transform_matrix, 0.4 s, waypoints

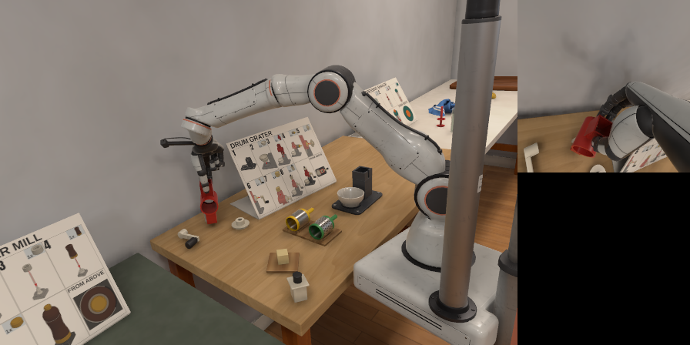R 764 275 973, 1 0 -100, 86 -50 0, 37, tips 21 35 177, 34 93 178, 9 94 178, -14 58 85, -30 57 77. Base. Camera -344 793 1480, 77 -52 -37, -59 -80 -11
matrix: 0.503 0.864 0.006 0.764 0.864 -0.503 0.000 0.275 0.003 0.005 -1.000 0.973; gripper: 0.037; thumb: 0.021 0.035 0.177; index: 0.034 0.093 0.178; middle: 0.009 0.094 0.178; ring: -0.014 0.058 0.085; little: -0.030 0.057 0.077
base: 0.000 0.000 0.000

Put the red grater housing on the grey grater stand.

matrix: 0.439 0.888 0.135 0.772 0.897 -0.441 -0.012 0.269 0.049 0.127 -0.991 1.053; gripper: 0.022; thumb: 0.024 0.061 0.170; index: 0.032 0.079 0.174; middle: 0.008 0.082 0.174; ring: -0.014 0.059 0.080; little: -0.030 0.058 0.074
